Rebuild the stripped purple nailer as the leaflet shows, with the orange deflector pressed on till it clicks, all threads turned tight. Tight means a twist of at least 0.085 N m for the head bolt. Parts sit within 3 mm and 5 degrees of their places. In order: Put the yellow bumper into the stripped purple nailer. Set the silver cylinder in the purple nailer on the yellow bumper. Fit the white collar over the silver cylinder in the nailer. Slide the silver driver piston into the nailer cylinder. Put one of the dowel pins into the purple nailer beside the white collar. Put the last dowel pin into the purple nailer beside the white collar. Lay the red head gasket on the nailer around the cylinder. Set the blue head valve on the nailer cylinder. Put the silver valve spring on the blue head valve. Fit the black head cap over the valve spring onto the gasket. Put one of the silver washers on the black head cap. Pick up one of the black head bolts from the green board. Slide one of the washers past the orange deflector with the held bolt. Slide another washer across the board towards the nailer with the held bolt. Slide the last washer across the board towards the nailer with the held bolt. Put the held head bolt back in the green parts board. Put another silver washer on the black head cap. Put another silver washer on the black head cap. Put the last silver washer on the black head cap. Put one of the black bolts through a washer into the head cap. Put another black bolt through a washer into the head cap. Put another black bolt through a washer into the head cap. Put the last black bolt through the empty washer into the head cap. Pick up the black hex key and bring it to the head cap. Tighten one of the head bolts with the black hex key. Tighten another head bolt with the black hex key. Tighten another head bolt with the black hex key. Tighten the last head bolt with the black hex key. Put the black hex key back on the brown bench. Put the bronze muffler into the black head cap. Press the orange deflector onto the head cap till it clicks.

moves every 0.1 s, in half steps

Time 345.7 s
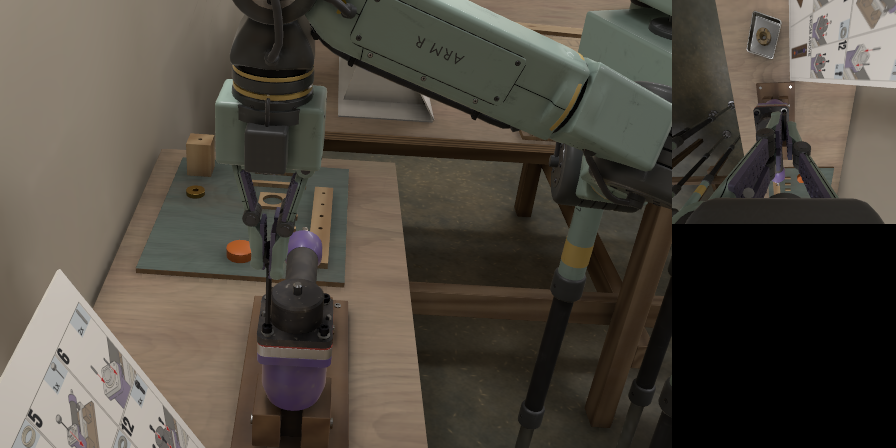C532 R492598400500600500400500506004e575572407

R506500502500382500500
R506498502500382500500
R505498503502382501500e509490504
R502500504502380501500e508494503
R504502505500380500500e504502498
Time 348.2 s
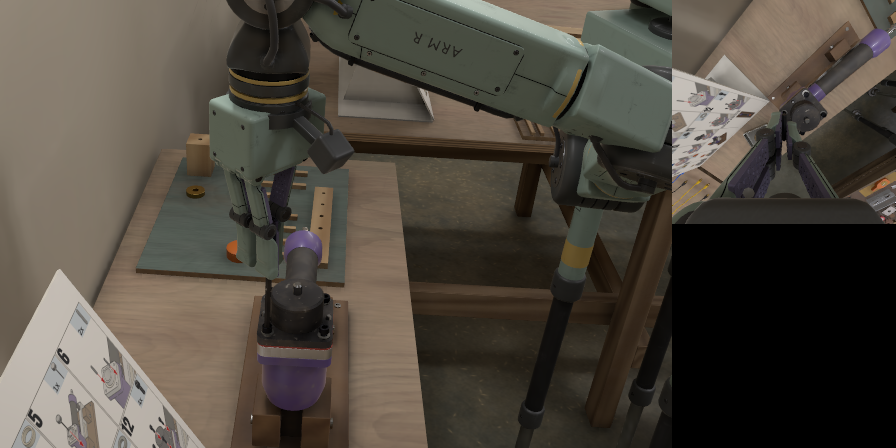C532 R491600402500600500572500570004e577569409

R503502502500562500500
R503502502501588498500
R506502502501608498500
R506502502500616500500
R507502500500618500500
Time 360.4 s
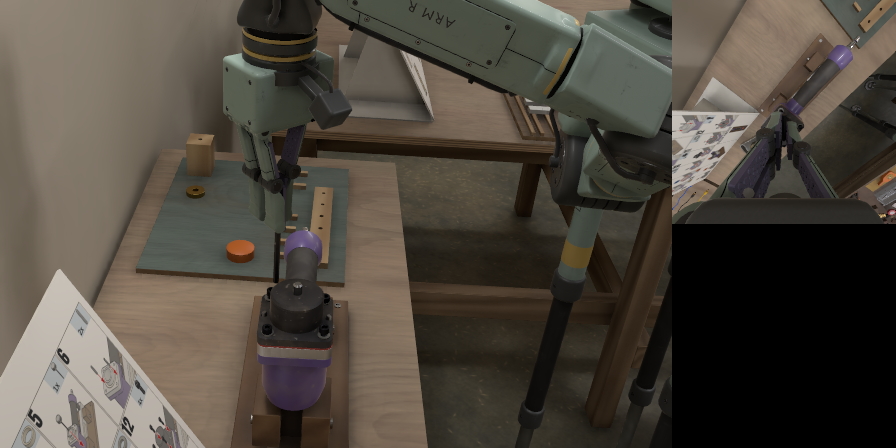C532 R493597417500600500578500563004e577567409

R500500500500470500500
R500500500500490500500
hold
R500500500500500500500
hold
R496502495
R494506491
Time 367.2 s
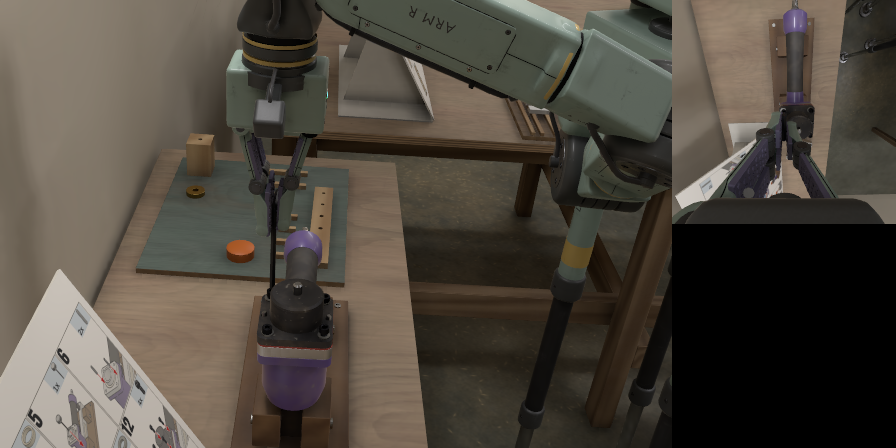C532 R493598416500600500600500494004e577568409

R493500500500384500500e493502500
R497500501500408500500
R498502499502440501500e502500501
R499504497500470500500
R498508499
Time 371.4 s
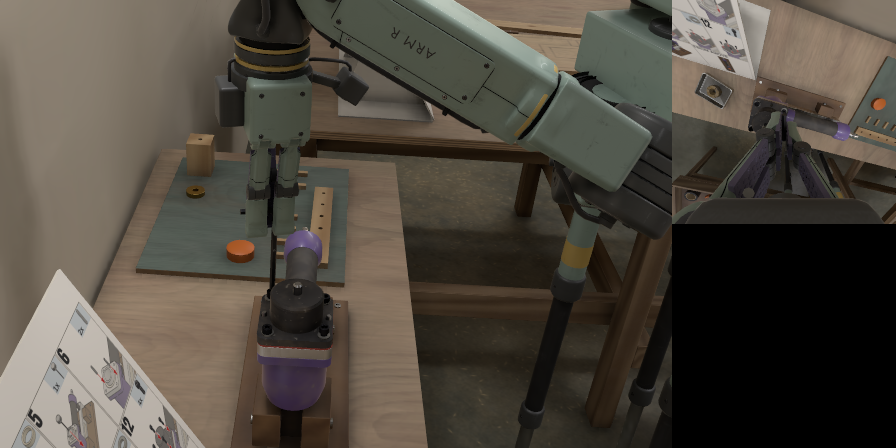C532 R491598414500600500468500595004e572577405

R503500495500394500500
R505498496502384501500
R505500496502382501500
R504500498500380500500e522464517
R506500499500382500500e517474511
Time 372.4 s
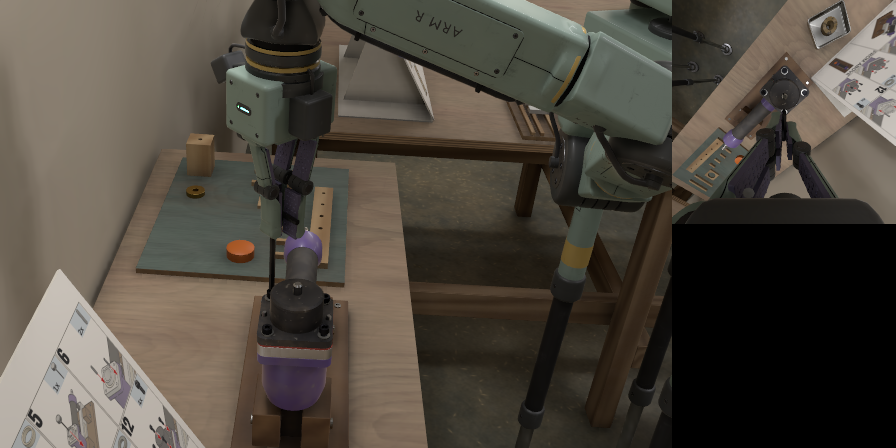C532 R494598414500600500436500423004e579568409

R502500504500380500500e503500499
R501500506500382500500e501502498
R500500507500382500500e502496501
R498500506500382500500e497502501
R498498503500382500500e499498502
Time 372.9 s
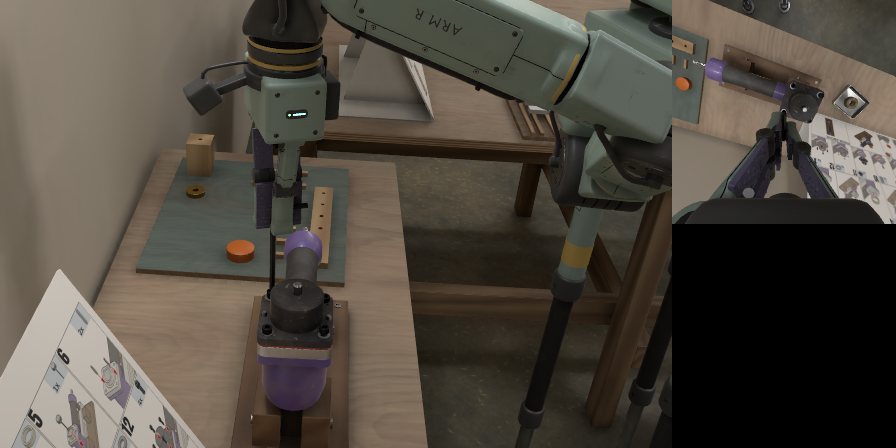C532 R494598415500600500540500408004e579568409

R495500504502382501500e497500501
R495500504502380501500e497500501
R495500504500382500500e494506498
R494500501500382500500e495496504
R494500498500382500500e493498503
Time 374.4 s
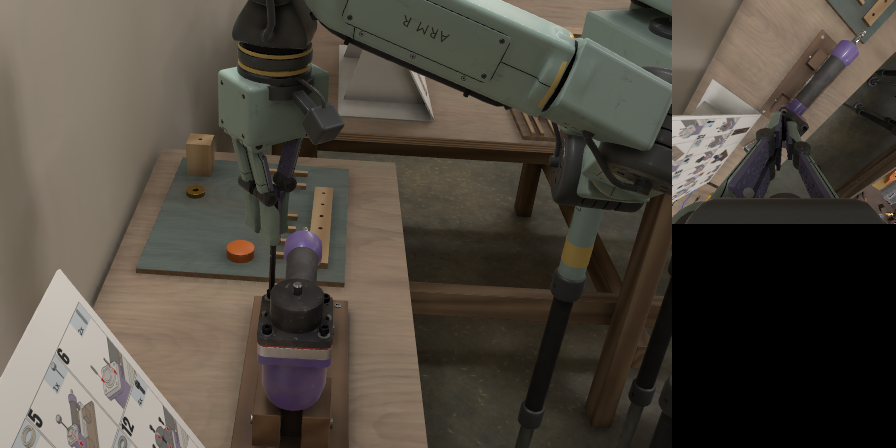C532 R492600416500600500580500560004e577569408

R502502501500562500500
R504502500501590498500e491532485
R504502500501608498500
R506502499502616501500
R506502499500618500500e497520491
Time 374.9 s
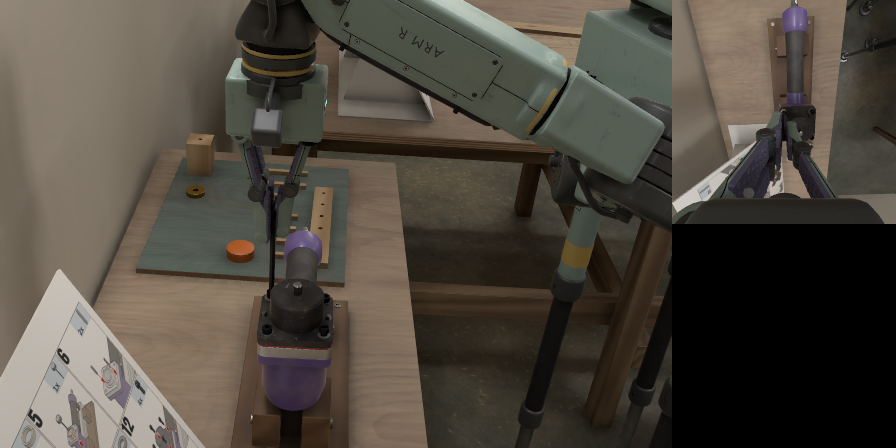C532 R493600416500600500598500482004e574576405

R506502499500618500500e500510496
R505502496500620500500e504500498
R503502495500620500500e504502498
R503502495500618500500e503498499
R502502494500618500500e500500500
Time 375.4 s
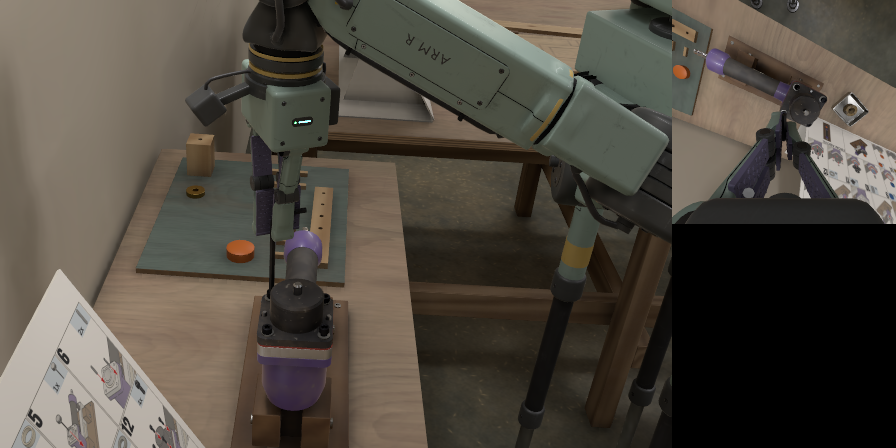C532 R494600415499600500530500405004e575577404

R499502494500618500500e502498501
R499502494500620500500e497500501
R498502496500618500500e494506498
R496502495500620500500e496502500
R495502497500616500500e497500501
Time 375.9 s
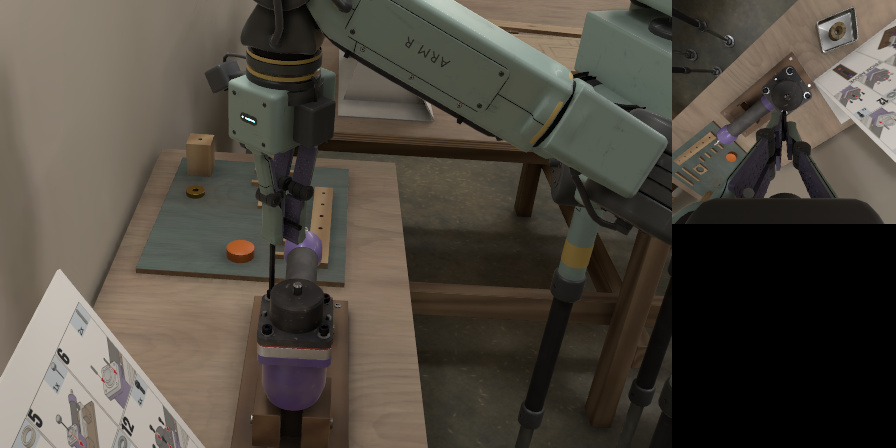C532 R494600414500600500429500430004e575578404

R495502497500618500500e496496502
R494502498500616500500
R494502501500618500500e496498502
R494502501500618500500
R494502501500618500500
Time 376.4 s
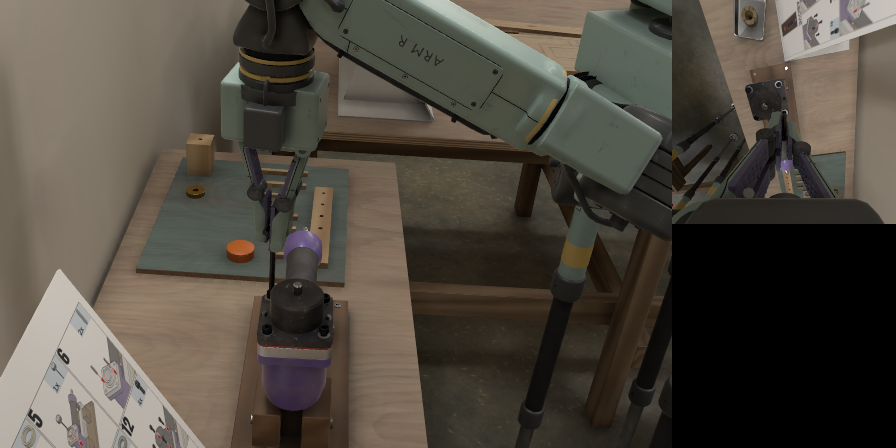C532 R492600413500600500405500530004e573578405

R495502504500618500500e488516497
R497502505500618500500e496504500
R497502505500616500500e497500501
R497502505500600500500e498504499
R500500504500572500500e500500500
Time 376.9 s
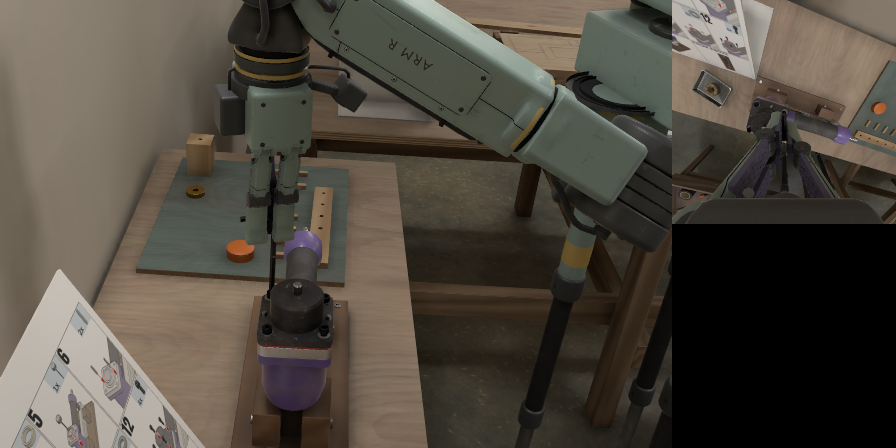C532 R491600414500600500471500596004e571580404

R499494502500532500500
R500490500500492500500
R501488498500464500500
R502494497502444501500
R500498496502416501500
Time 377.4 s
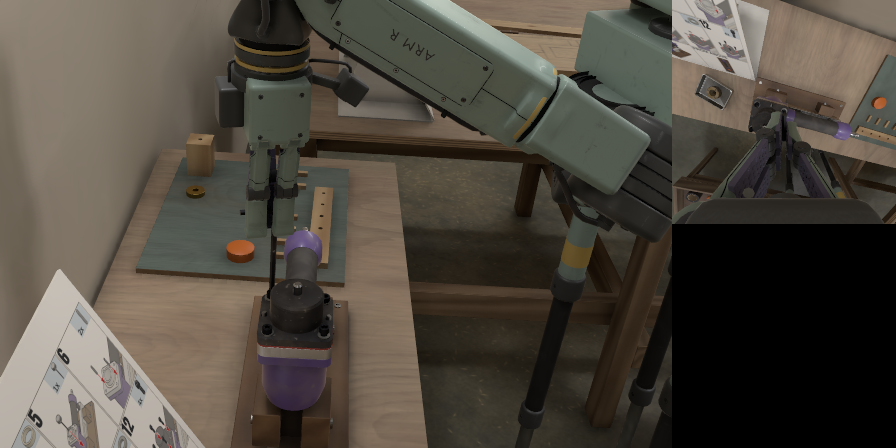C532 R491598414500600500469500595004e572578405

R502498494500396500500
R505498496500386500500e520466513
R507500497500382500500
R506500499500382500500
R506500499500380500500e513480509
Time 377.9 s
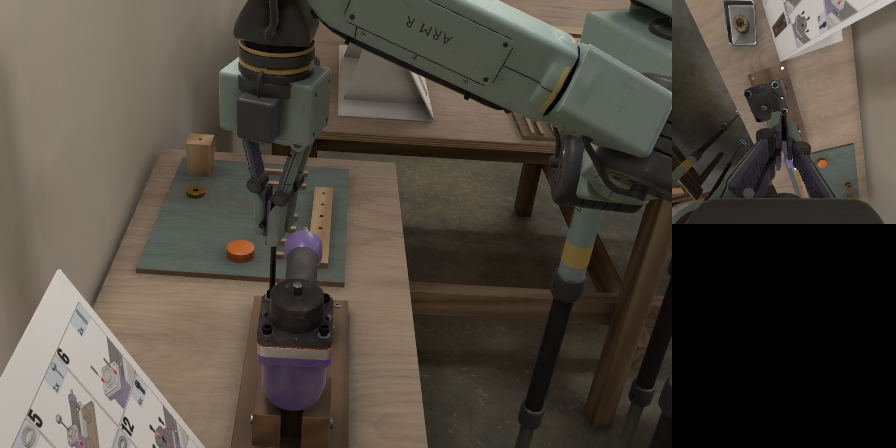C532 R492598413500600500403500522004e577570408

R506500499500380500500e511488505
R504500500502384501500e507500497
R505500503502382501500e507500497
R505500503500380500500e502502497
R504498505500380500500e503494502
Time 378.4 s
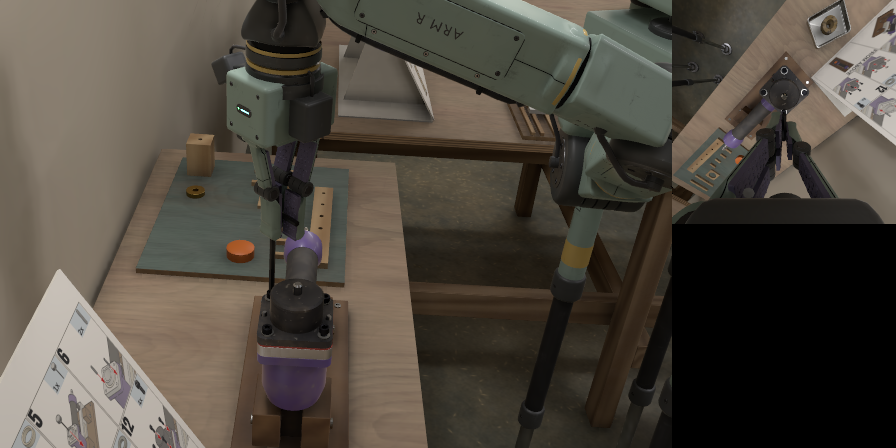C532 R494598414500600500436500423004e579568408

R503500507500382500500e502498501
R501500506500384500500e497506498
R498500506500380500500e497502501
R498500506501382498500e496502500
R498500506500382500500e499498502
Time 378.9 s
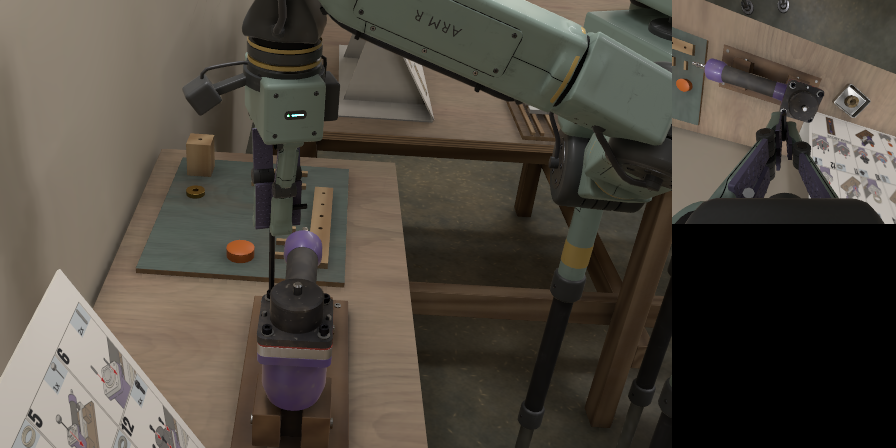C532 R494598415500600500528500404004e578568408

R498500503500380500500e497500501
R496500502500380500500e497500501
R493500503502380501500e496498502
R494500501500382500500e495496504
R494498501500380500500e493502500
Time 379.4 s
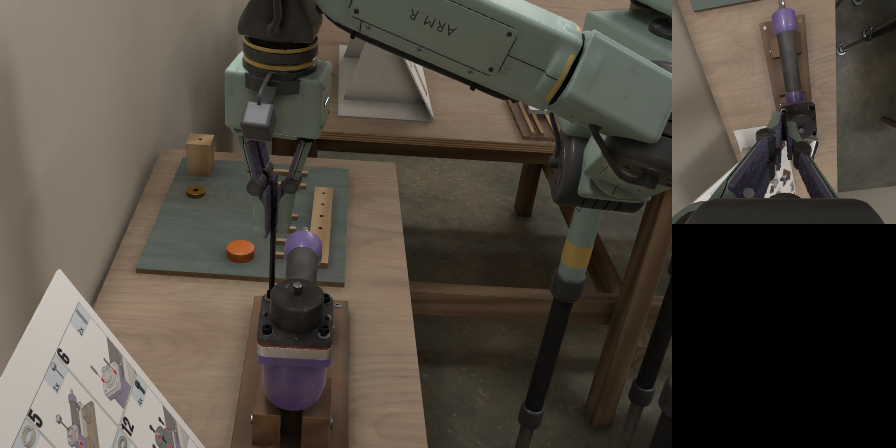C532 R493598416500600500600500492004e578568409

R494500498500384500500e494498501
R496502500500410500500e496498502
R497500501500440500500e493510496
R498504499500470500500
R499508497
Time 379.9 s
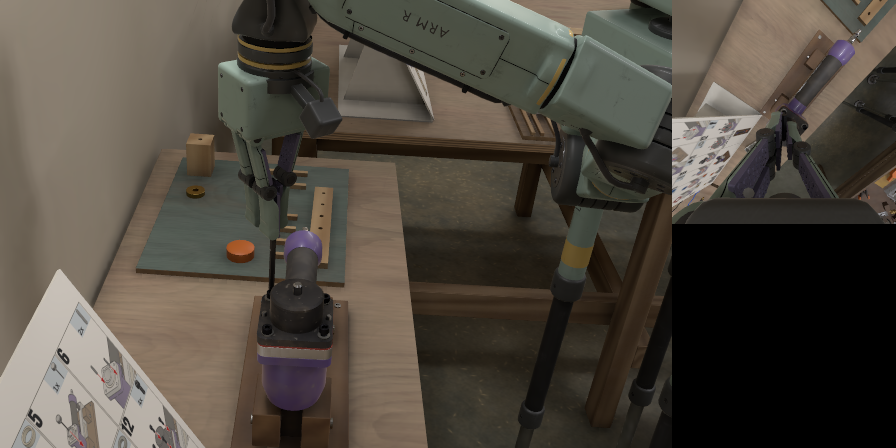C532 R492598416500600500582500558004e576569408

R500510500
R502508501500500500500
hold
hold
R502502501500528500500
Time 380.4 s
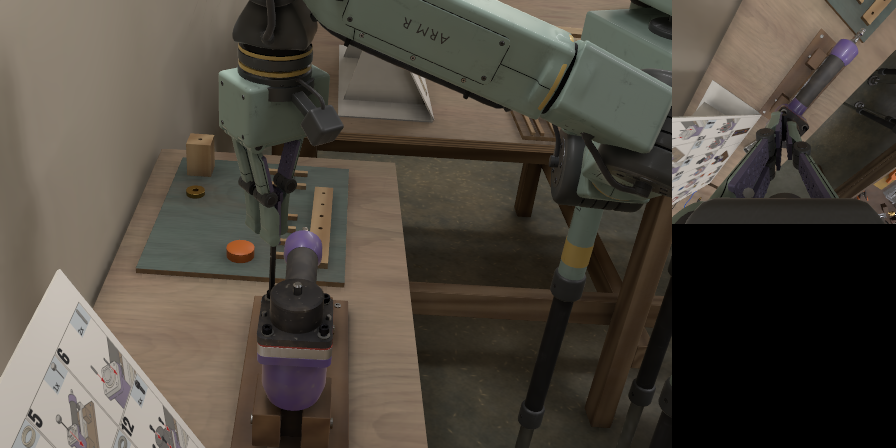C532 R492600416500600500581500559004e577570408

R502502501500562500500
R504502500501590498500
R504502500501608498500
R506502499500616500500e486538484
R506502499500618500500e495524490
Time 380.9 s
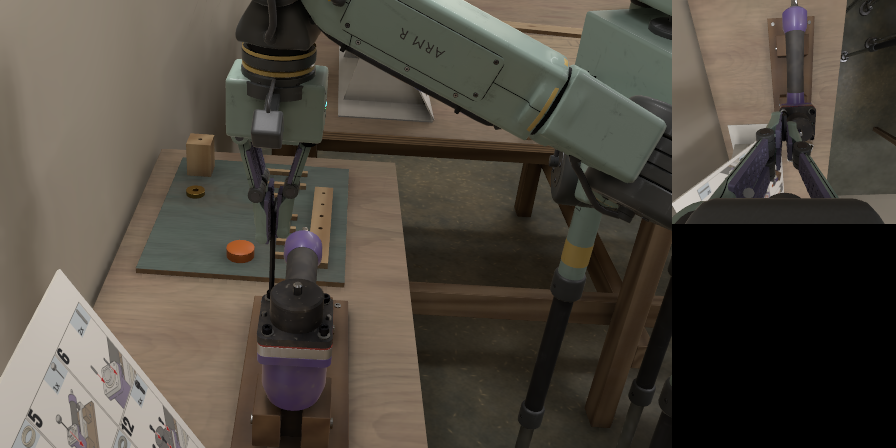C532 R493600416500600500598500482004e574576405

R506502499500620500500e500510496
R505502496500616500500e506500499
R503502495500618500500e504502498
R503502495501620498500e503498499
R502502494500620500500e501500498
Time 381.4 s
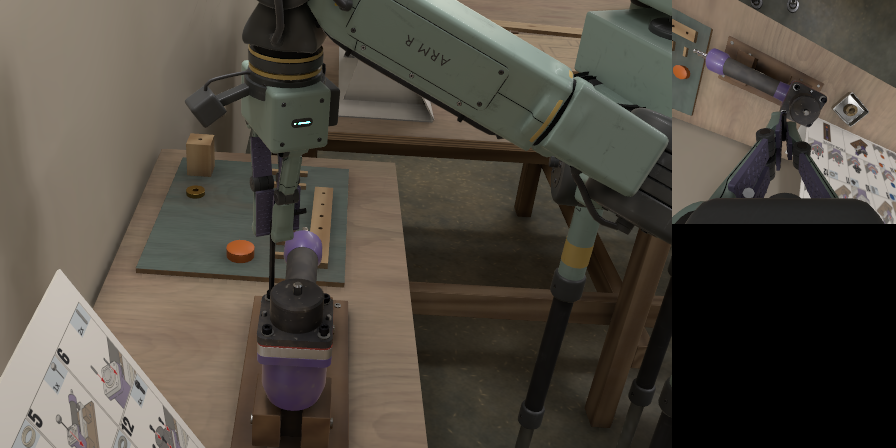C532 R494600415500600500529500404004e575578404

R500502496500620500500e502498501
R499502494500616500500e497500501
R499502494498620499500e494504498
R496502495500618500500e496500500
R495502497500616500500e494500501
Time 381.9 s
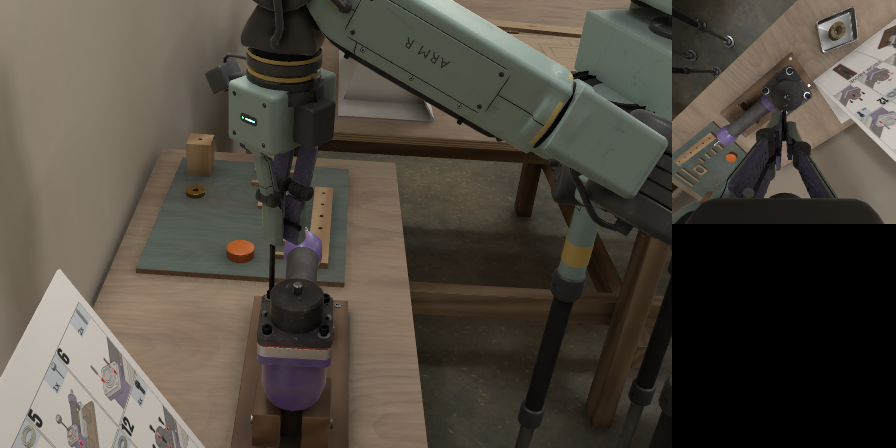C532 R494600414500600500428500430004e575578404

R495502497500618500500e498496503
R494502498498618499500
R493502500500618500500e493498503
R494502501500616500500
R496502502500616500500e499498502
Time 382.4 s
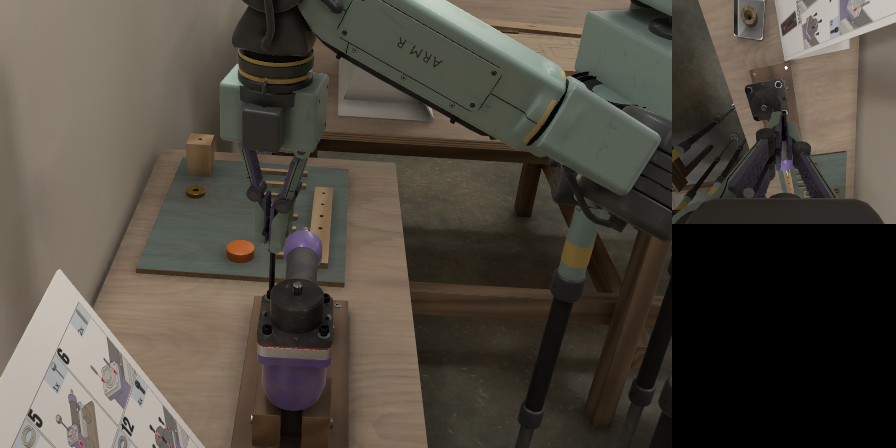C532 R492600413500600500405500531004e573578404

R495502504500618500500e499498502
R495502504500618500500
R497502505500616500500
R498502503500598500500e492512497
R500500504500576500500
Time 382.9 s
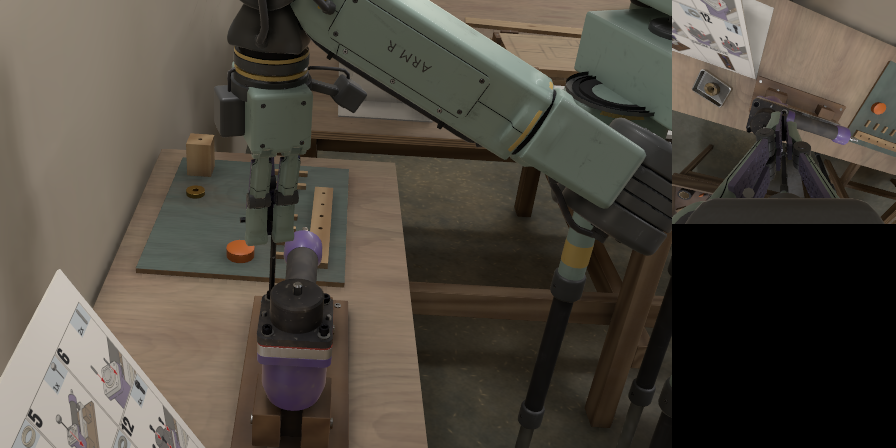C532 R491600414500600500478500598004e571580404

R499496502500532500500e503494502
R500490500500492500500
R501488498500464500500
R501492498500444500500
R500498496500418500500
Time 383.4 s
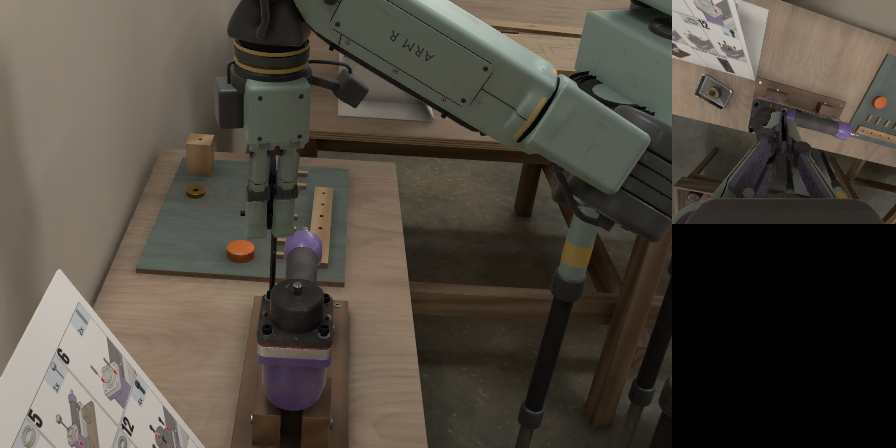C532 R491599414500600500470500595004e572577405

R503500495500394500500
R505500496500386500500
R505498496499382502500
R504498498499380502500
R506500499502380501500
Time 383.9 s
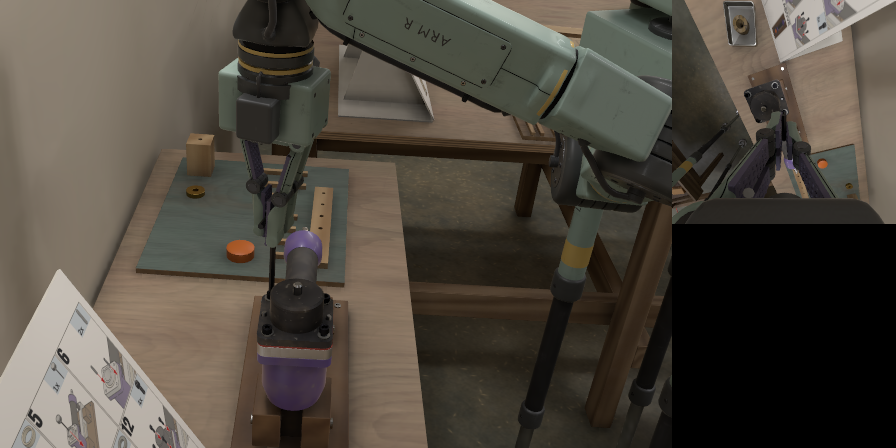C532 R492598413500600500403500522004e576570408

R507500500502382501500e513484506
R506500502500380500500e509494501
R505500503500382500500e502504497
R504500505500382500500e504498500
R504500505500380500500e503502499
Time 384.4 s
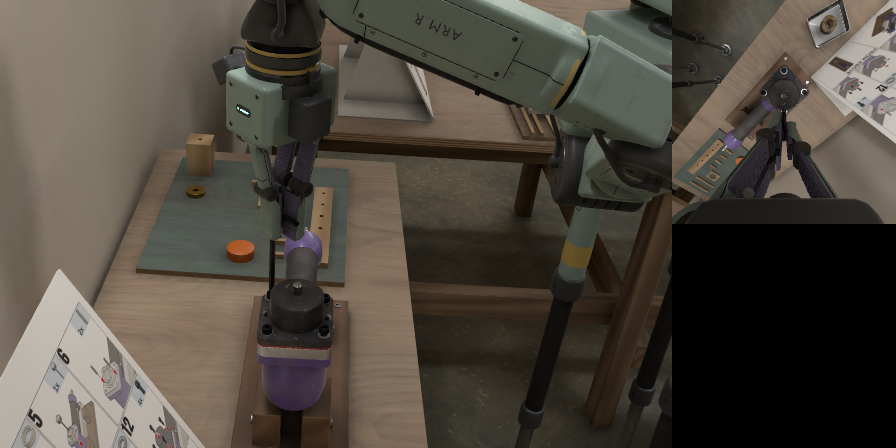C532 R494599414500600500435500424004e579568408

R504498505500380500500e503500499
R501500506502382501500e501502498
R500500504502382501500e498502499
R498500506500382500500e499498502
R497500505501380498500e494500501
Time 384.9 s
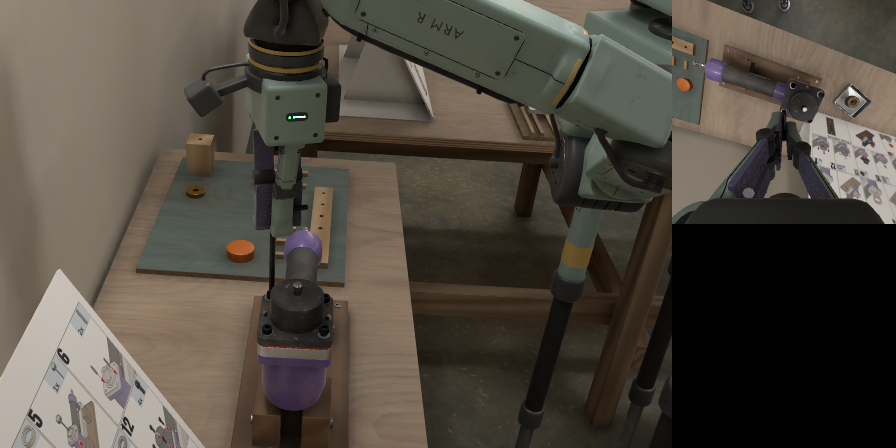C532 R494599415500600500539500408004e579568408

R497500505500384500500e496498502
R495500504500380500500e496502500
R496500502500382500500e496498502
R494500501500382500500e493502500
R493500500500380500500e493500503
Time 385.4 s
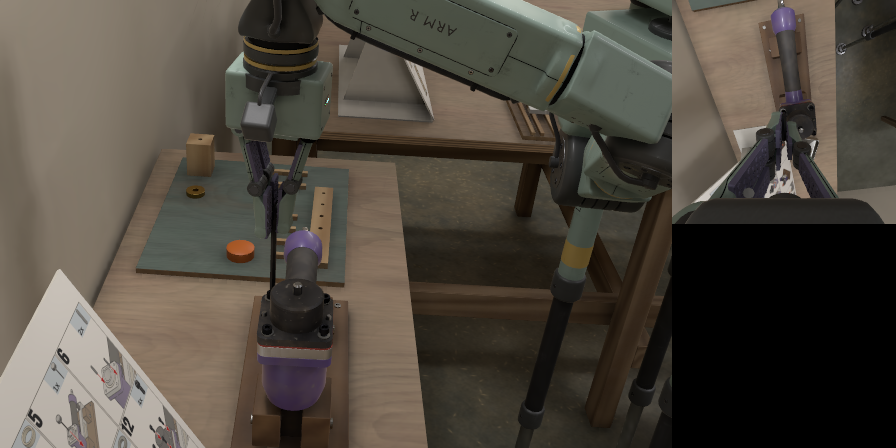C532 R493599416500600500600500491004e578568409

R493500500500384500500e491506499
R496500500500410500500
R498500499500442500500e500498500
R501504498500468500500
R500508500
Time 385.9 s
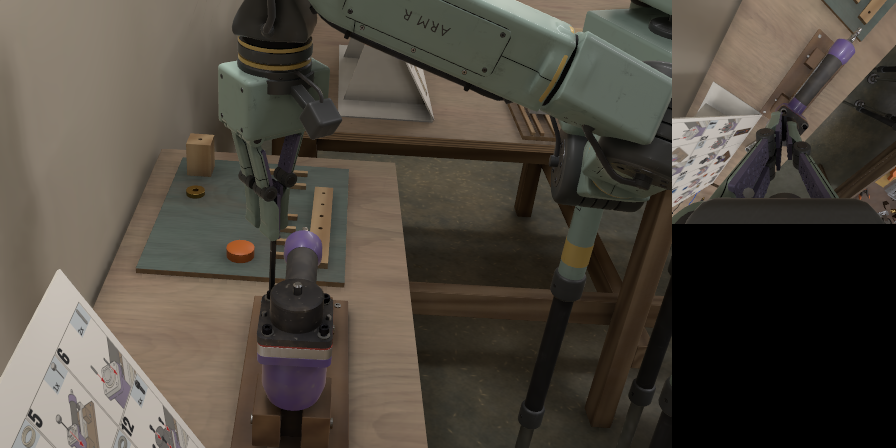C532 R492599416500600500581500559004e577568409

R500510500
R500508500
hold
hold
R502502501500528500500
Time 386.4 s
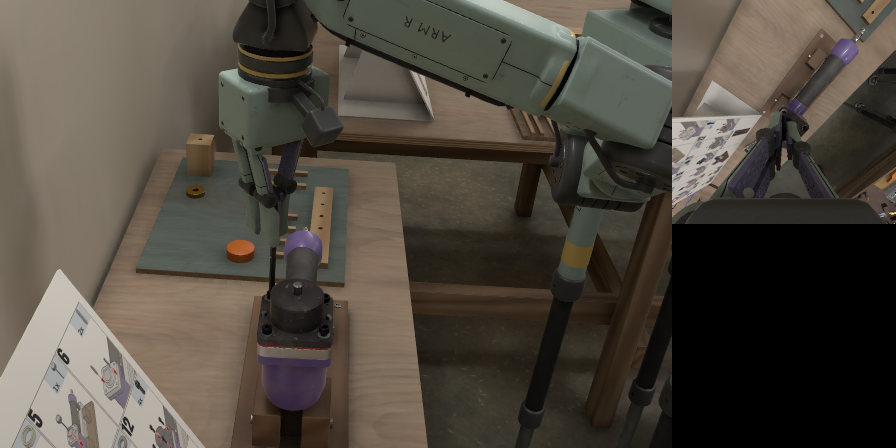C532 R492600416500600500581500559004e577569408

R502502501500560500500
R503502502501588498500
R504502500501604498500
R506502499500614500500
R506502499502616501500
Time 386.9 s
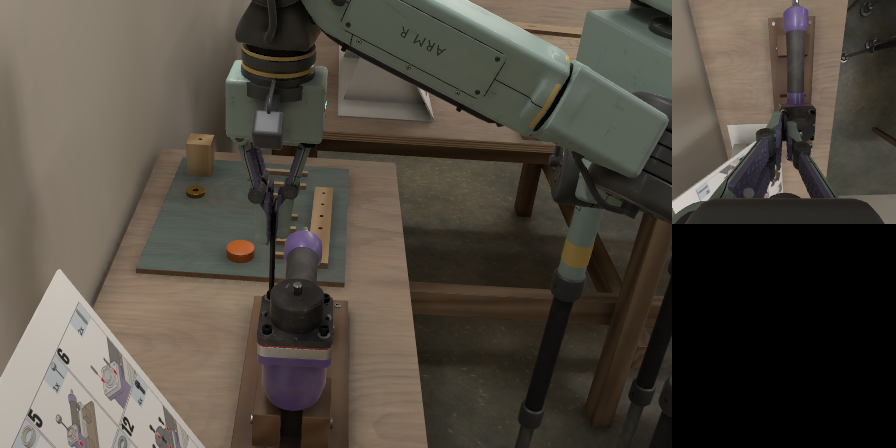C532 R493600416500600500599500483004e575575405

R506502499500616500500e495518492
R504502498500616500500e500510496
R503502495500614500500e504498500
R503502495501614498500e503502499
R502502494500616500500e504496500
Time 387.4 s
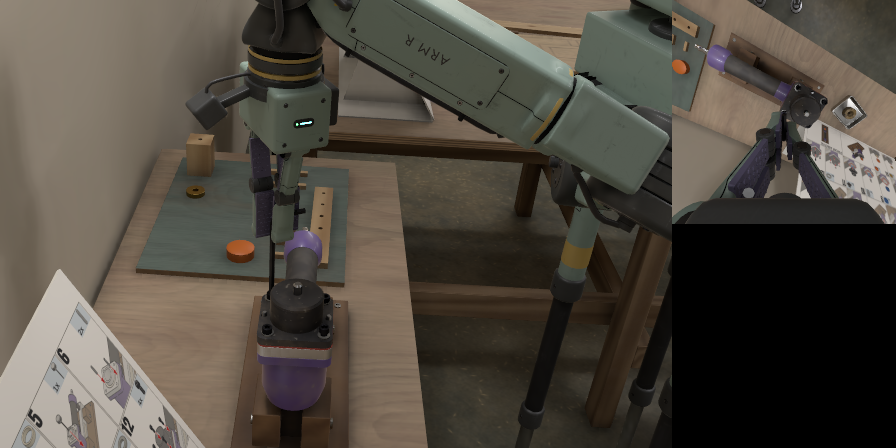C532 R494600415500600500535500406004e575578404

R502502494500618500500
R499502494500612500500e498504499
R499502494498612499500e499496502
R496502495498616499500
R496502495500616500500e497498501
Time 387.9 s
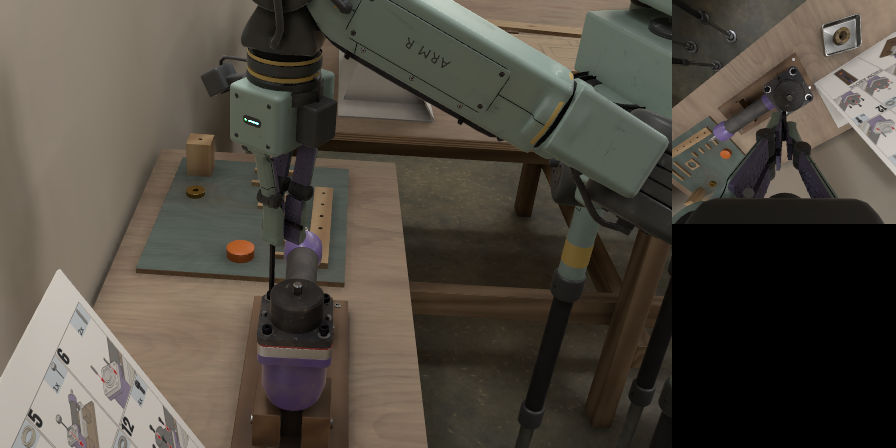C532 R494600414500600500434500425004e575579404

R495502497500614500500
R494502498500610500500e498494503
R496502500498594499500
R497502501500572500500
R498502499500532500500
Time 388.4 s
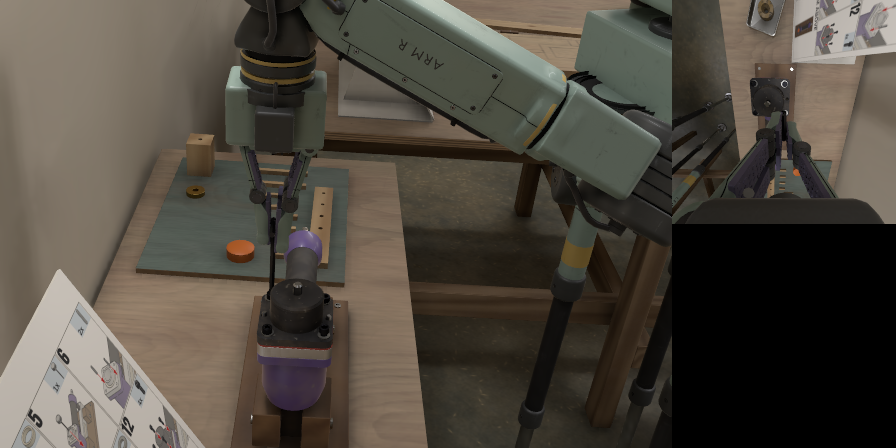C532 R493600413500600500400500506004e574579404

R500500500500496500500
R500494500500488500500
R500486500500490500500
R502482501500478500500e506480509
R503484502500458500500
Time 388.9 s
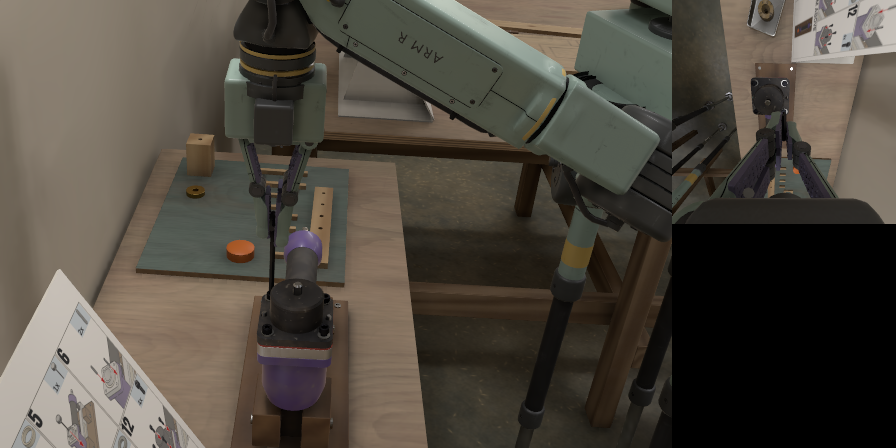C532 R493598413500600500400500497004e574576405

R505490503500434500500
R507496504500414500500
R508500505500406500500e516484505
R507500507500406500500e514486504
R506504506500426500500
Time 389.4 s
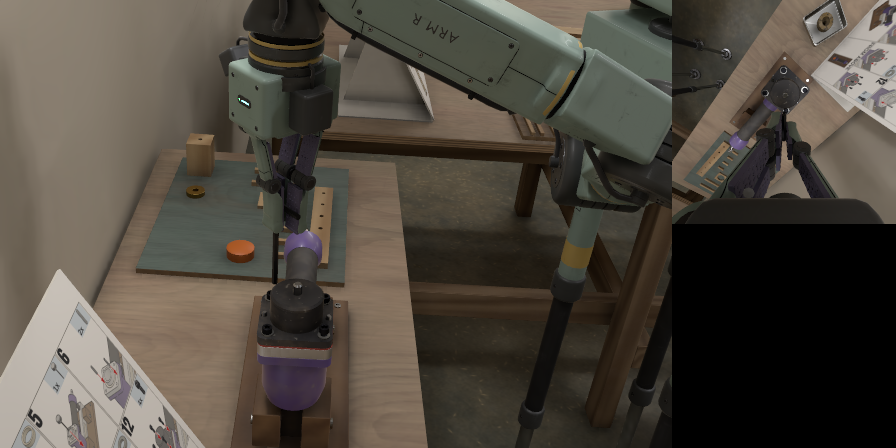C532 R494597414500600500423500436004e577571407

R502506504500452500500
R501506503500476500500
R500502500500492500500
hold
hold
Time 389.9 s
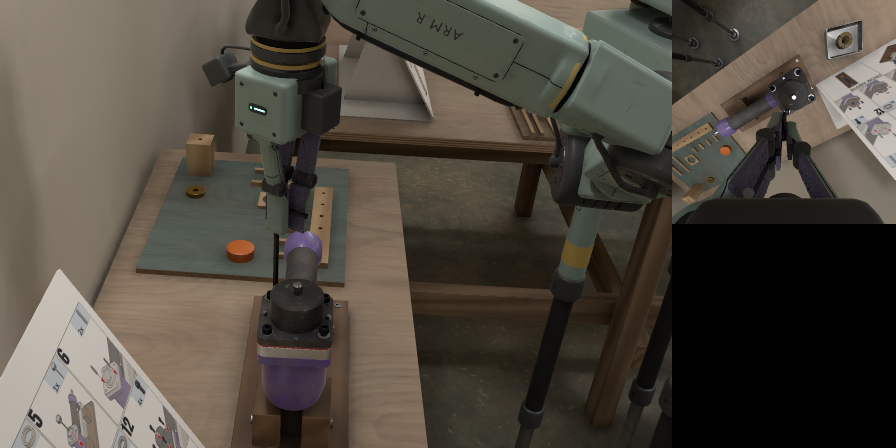C532 R495598415500600500446500416004e579570408

R498504496500498500500
R495508492500494500500
R495510492
R498508496
R500508500
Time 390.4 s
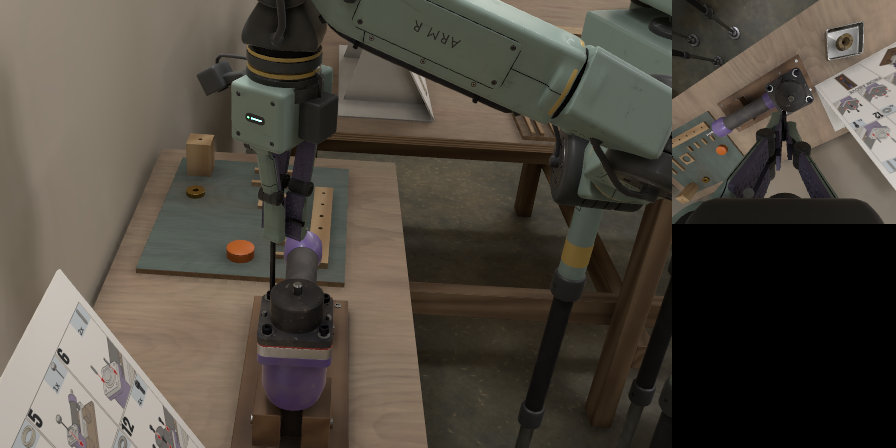C532 R494600414500600500449500414004e578571407

R500508500
hold
hold
R501502498500524500500
R499502497500552500500
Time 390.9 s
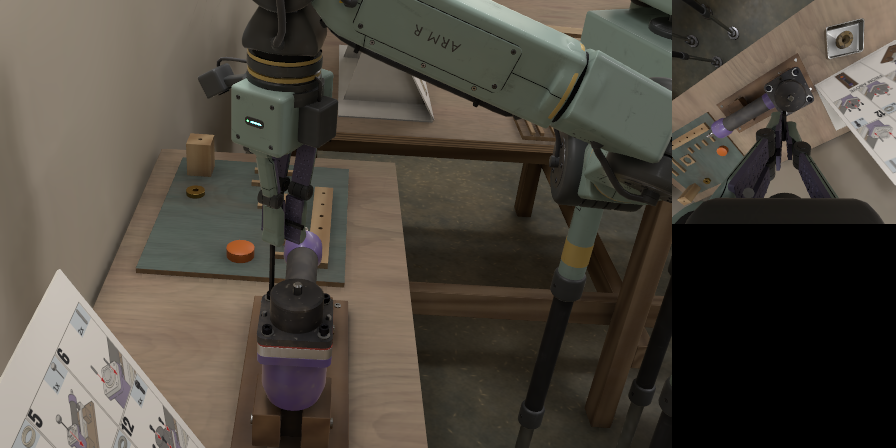C532 R494600414499600500443500418004e578572407

R498502496498576499500
R497502498498592499500
R497502498498598499500
R495502497500602500500
R497502498500602500500e493504500
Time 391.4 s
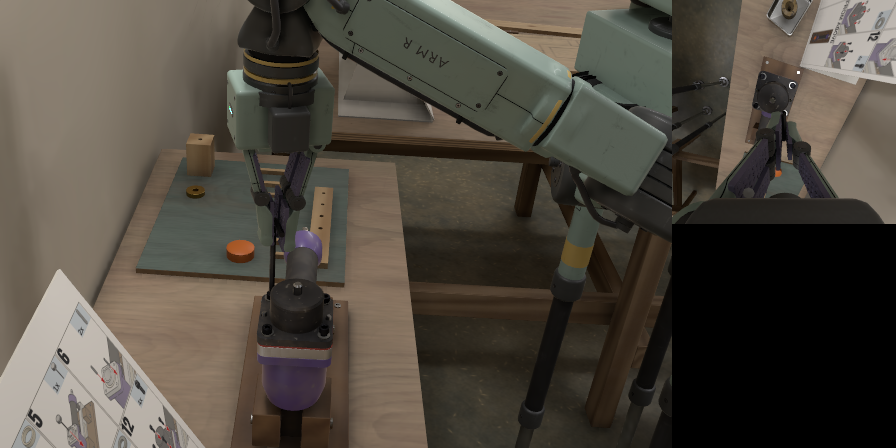C532 R493600413499600500402499483004e574578404

R496502500498600499500
R497502501498586499500e491506499
R497502501498570499500
R500502500498542499500
R500502500
